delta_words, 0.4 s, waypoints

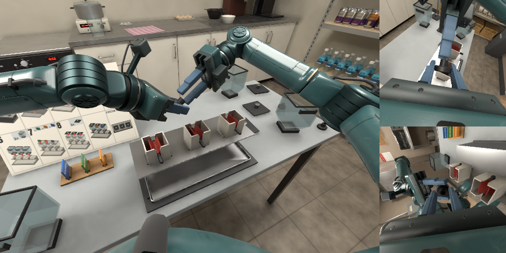R -10 213 357, -68 43 -59, 32 90 29, 30. L -29 231 334, 62 57 54, 65 1 -76, 36. Base. Camera 483, 0 67 74, 100 0 0

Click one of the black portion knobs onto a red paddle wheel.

R left 40 down 4 away 45 tipaway 22 ccw 12 tipleft 2 close 30 L left 5 down 1 near 34 tipnear 9 ccw 10 tipleft 2 close 36
